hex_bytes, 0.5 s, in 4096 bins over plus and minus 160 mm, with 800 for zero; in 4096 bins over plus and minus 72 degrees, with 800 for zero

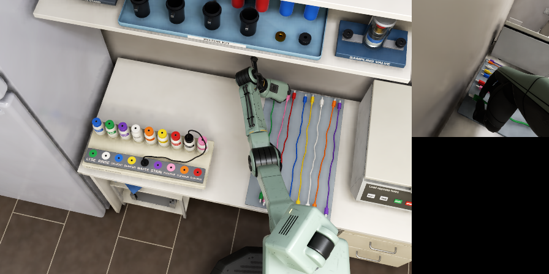R 265 1747 984, 6 96 27, 98 0 -21, 1, tips 22 42 128, 24 68 130, 8 55 75, -14 52 67. Base. Camera 2530, -2 91 41, 100 2 0

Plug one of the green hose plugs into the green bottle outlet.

70C8385E88088087ADFFF8138437D98107C87CE8007F98108007F480C800800800
